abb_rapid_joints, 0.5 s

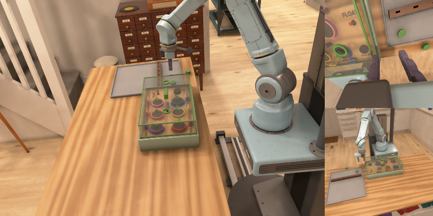R joints 48 25 14 108 -21 54 -45, 442 -282 154, 4 0 -100, 0 -100 0, 42. Torso joints 468. Base. Camera 436 912 760, 5 -82 -57, -99 2 -11
MoveAbsJ [47.7,24.8,14.1,107.5,-20.9,54.5,-44.8], vmax, fine, tool0;
g_MoveTo 41.7;
Set_torso [467.6];
Set_base [0.0,0.0,0.0];

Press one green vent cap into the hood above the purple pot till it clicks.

MoveAbsJ [50.9,36.7,10.7,102.7,-22.4,48.2,-47.7], vmax, fine, tool0;
Set_base [0.0,-0.2,0.0];
